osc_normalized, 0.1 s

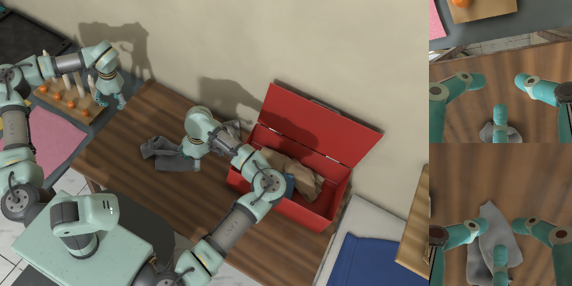R 480 -38 83, 0 0 -100, -93 36 0, 32, tips 0 -25 146, 20 12 146, -21 12 146. L 517 329 106, 0 0 -100, 94 33 0, 40, tips 0 28 147, 24 -14 146, -24 -14 147. Base. Camera -84 -304 1232, 49 18 -85, 49 -87 10

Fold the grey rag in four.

[-0.006, 0.003, -0.068, -0.002, 0.002, 0.061, 0.49, 0.000, 0.000, 0.000, 0.000, 0.000, 0.000, 0.000, 0.000, 0.000, 0.000, 0.000, 0.000, 0.000, 0.000, 0.000, 0.43, 0.000, 0.000, 0.000, 0.000, 0.000, 0.000, 0.000, 0.000, 0.000, 0.000, 0.000, 0.000]
